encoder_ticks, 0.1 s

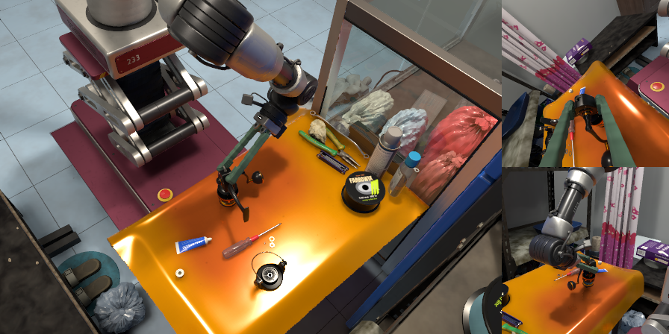R joints 6 82 42 104 87 -100 33, 469 -11 122, 7 -84 -54, -87 21 -44, 41. Torso joints 26. Camera 898 -342 909, -42 40 -82, 64 77 4
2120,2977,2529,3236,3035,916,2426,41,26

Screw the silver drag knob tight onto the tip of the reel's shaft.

2086,2942,2468,3333,2958,967,2424,32,29
